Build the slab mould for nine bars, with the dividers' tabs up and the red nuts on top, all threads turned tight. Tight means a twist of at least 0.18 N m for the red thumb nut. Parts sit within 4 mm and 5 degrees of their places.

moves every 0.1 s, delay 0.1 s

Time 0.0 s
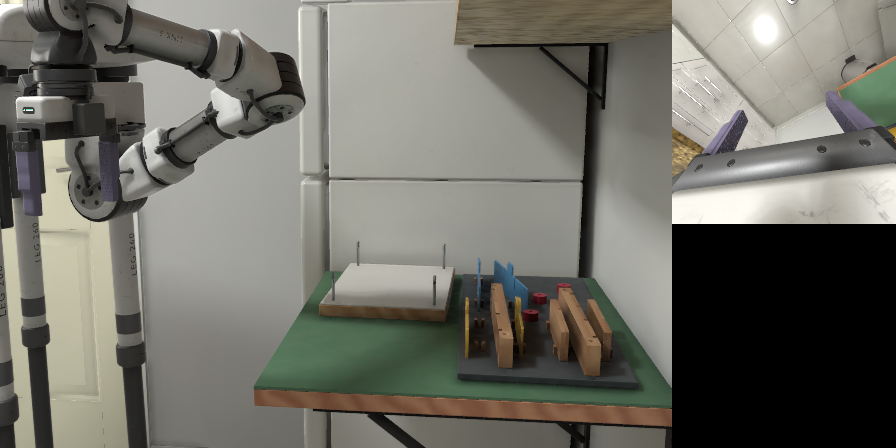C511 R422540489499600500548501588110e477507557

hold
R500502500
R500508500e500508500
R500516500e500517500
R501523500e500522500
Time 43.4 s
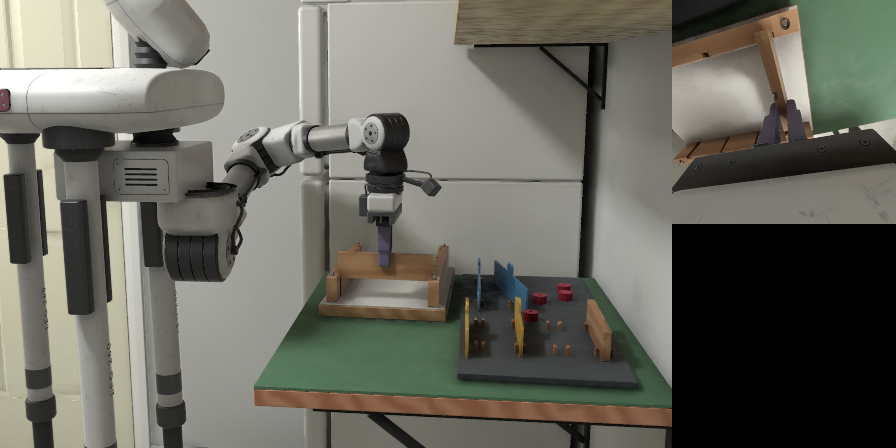C511 R523586599500600500481500402010e462542665

R500519500
R500519500
R500515500
R500509500
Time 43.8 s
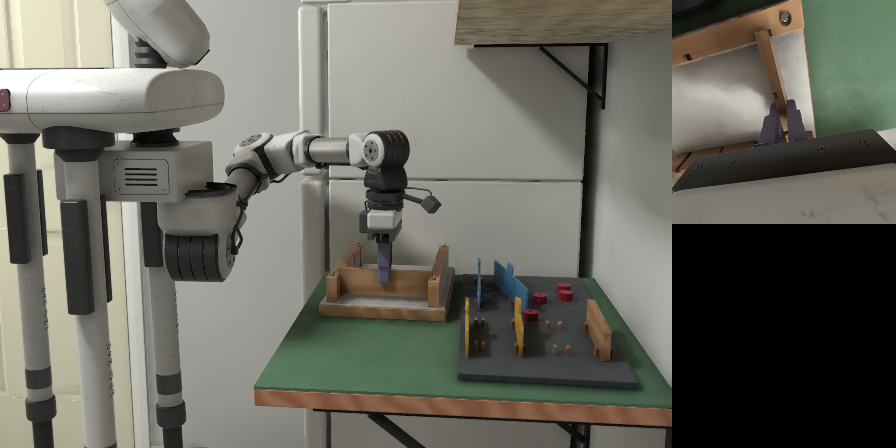C511 R523593599499600500481500402010e463545666

R500505500
hold
hold
R500502500500500500515
hold
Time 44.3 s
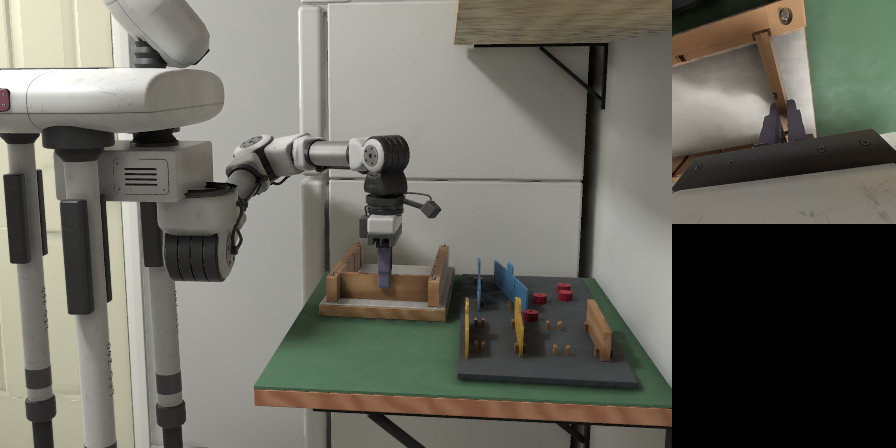C511 R523594599499600500481500402010e463545666

hold
hold
hold
hold
R500488500
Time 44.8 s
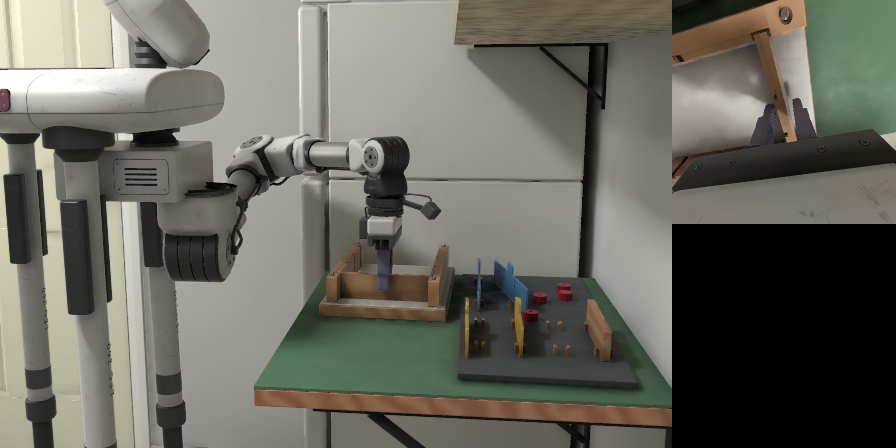C511 R523595599499600500481500402025e463545666

R502476499500499500500
R509471493500498500500
R520473487500496500504
R533483479500488500500
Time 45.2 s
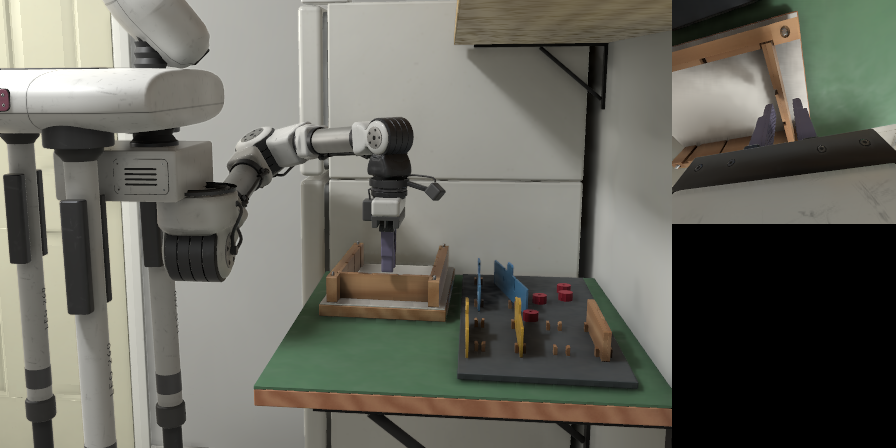C511 R527583597500600500484500401025e467539663

R542493472500479499500e547492479
R546499469500472499500e551499477
R547502469500469500500e551503474
R547503469500468499500e548502471
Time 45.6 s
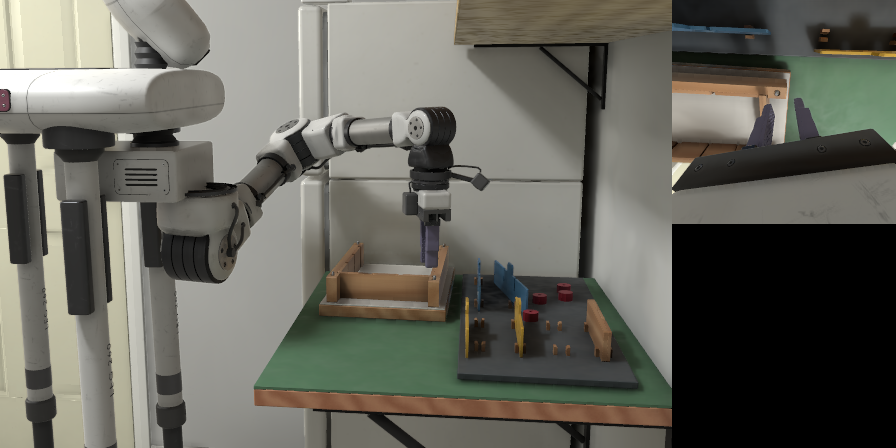C511 R544582586500600500516500401029e482536655

R547503469500468499500e546508470
R547503469500467499500e542505466
R547504469500467499500e537499462
R547503469500468499500
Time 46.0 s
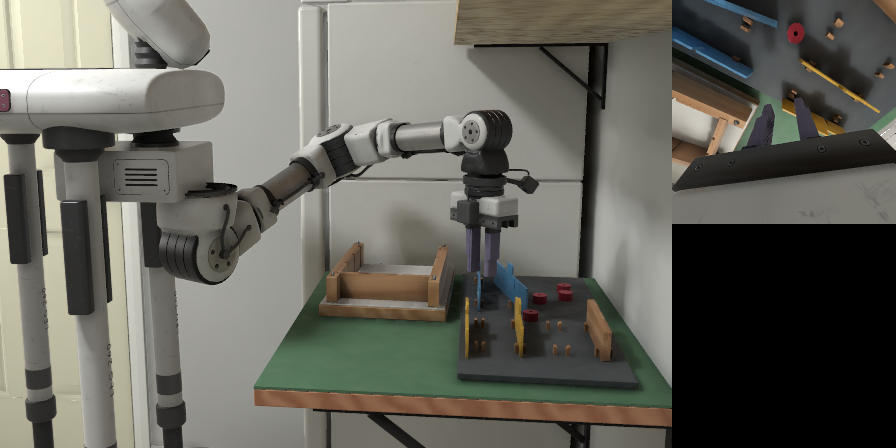C511 R566583570500600499565500424029e506538637

R547503469500468499500
R547503469500467499500
R547503470500468499500
R546505470500472499500
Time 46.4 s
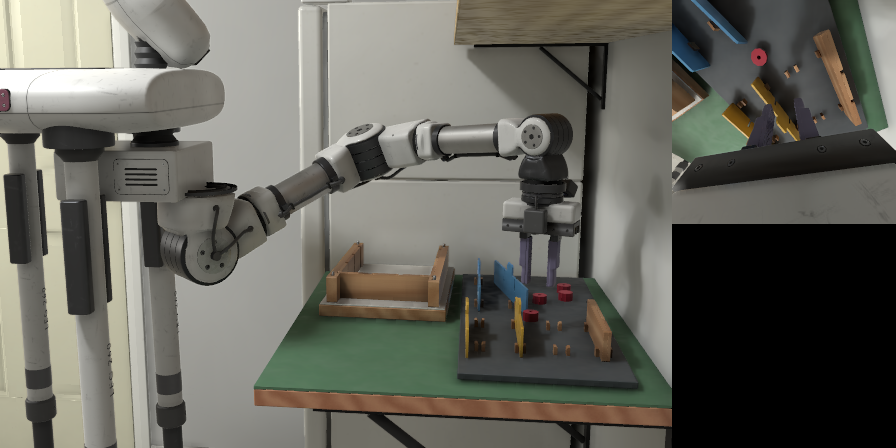C511 R586583557500600499593500462029e519537617

R543507472500477499500
R533511478501486499500
R522514486
R511510494500499499500
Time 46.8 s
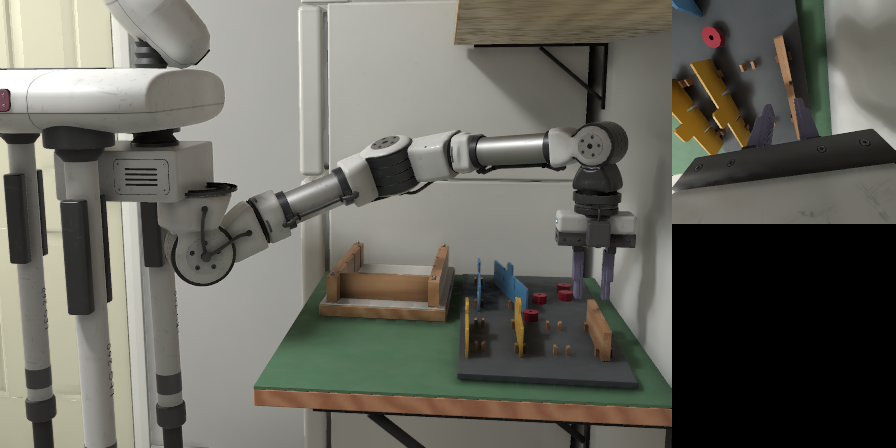C511 R601587547500600500599500483029e527542599

hold
hold
R500500500500500500500
hold
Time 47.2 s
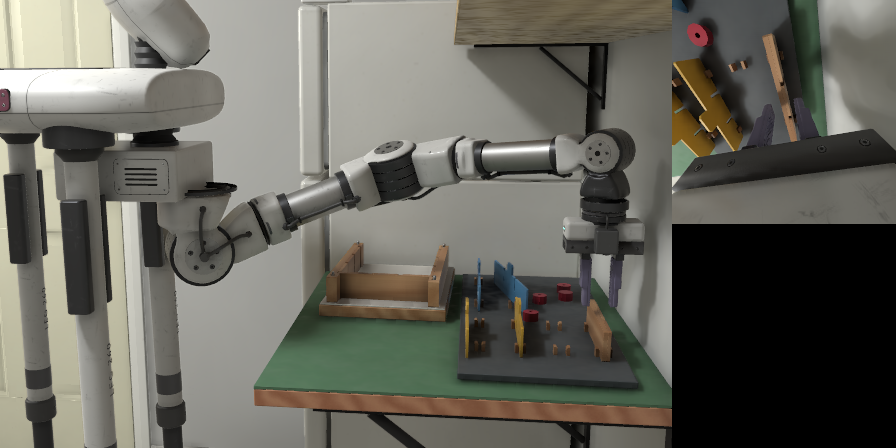C511 R601588547501600499599499484029e527543598

hold
R500507500
R500514500
R500517500
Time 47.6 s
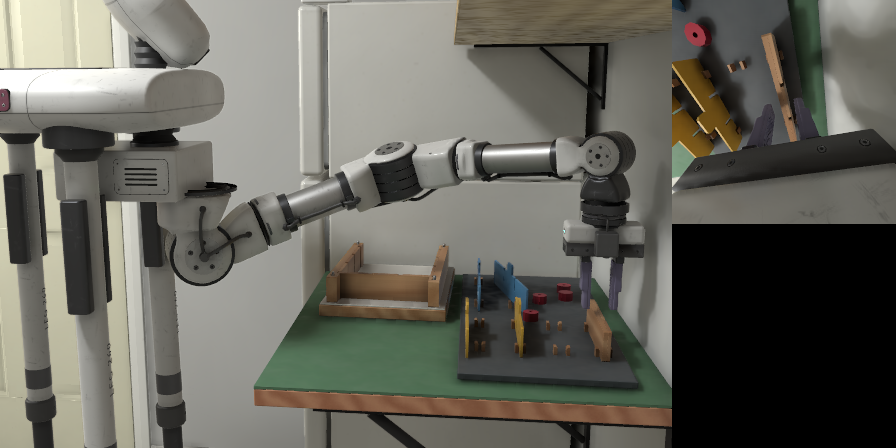C511 R601590547501600499599499484029e528543598

R500516500
R500513500
R500509501
R500505501
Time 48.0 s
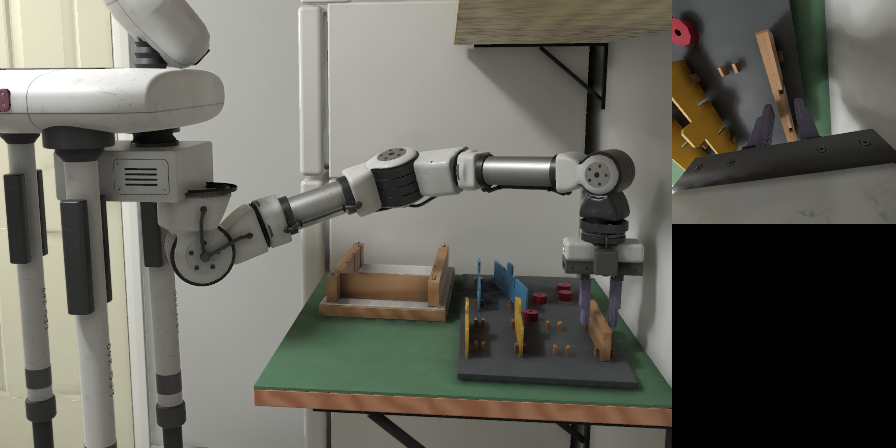C511 R602596547501600499599499484029e528546600

hold
R500500499
R500500499500500500471
hold
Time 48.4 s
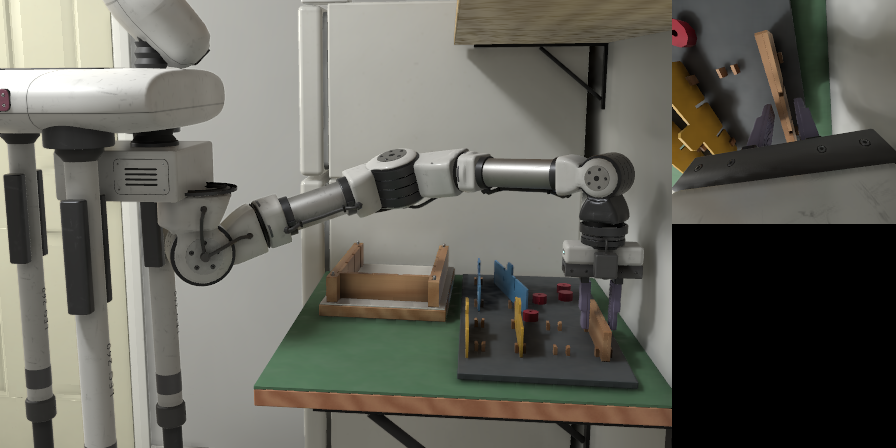C511 R602597547501600499599499484029e528546600

hold
hold
hold
hold
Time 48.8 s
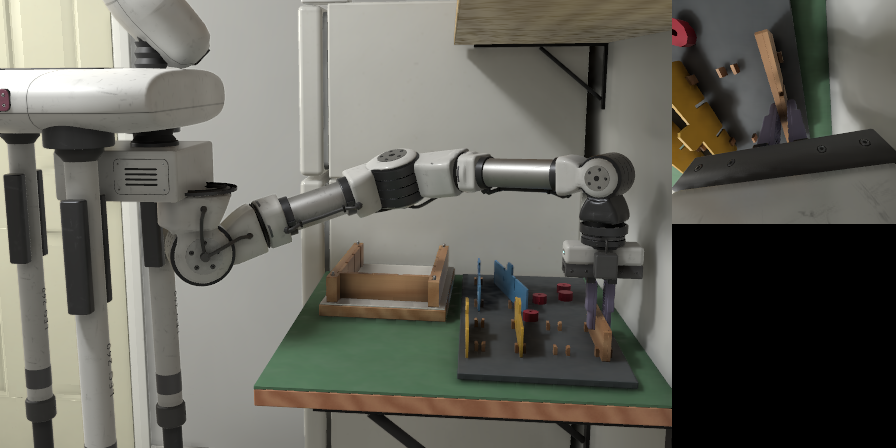C511 R602597547501600499599499484010e528546600

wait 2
R500491500
R500480501
R498468504
R495462509
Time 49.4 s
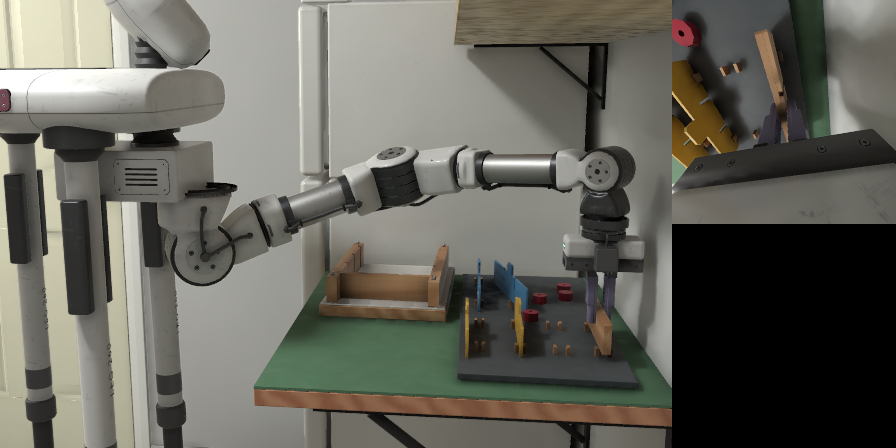C511 R601591547501600499599499484010e527543599

R486468523500503500500
R477480537500508500500
R470490548499516501500
R467496552500522501500
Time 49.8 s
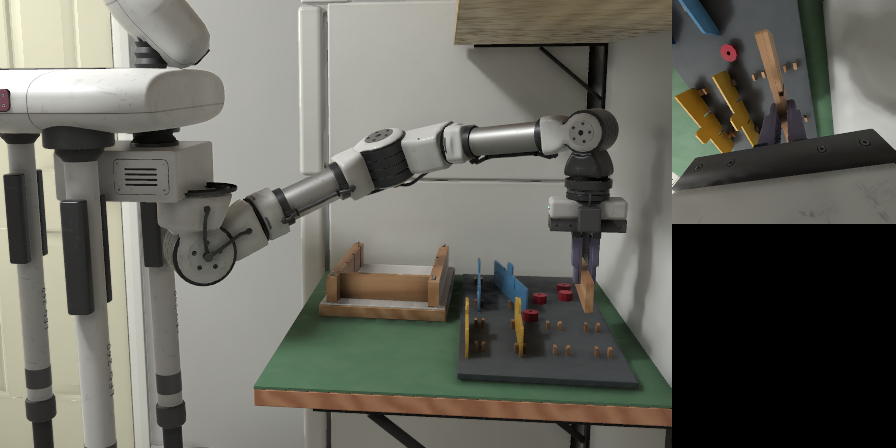C511 R594580559501600499597499475010e520536615

R466499554500525500500
R466499553500527501500
R466499553500527501500e466506548
R466500553500527501500
